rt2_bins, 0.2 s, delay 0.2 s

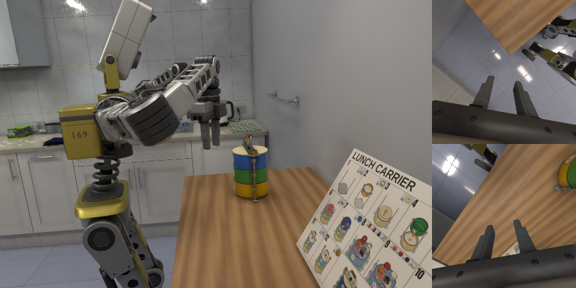R 309 -280 278, 0 0 -100, 74 68 0, 36. L 312 280 278, 0 0 -100, -90 -43 0, 36. Base. Camera 134 -1104 481, 22 95 -24, 97 -24 -6

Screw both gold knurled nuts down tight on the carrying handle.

1 128 128 128 128 128 128 172 128 128 128 128 128 128 171 128 128 128
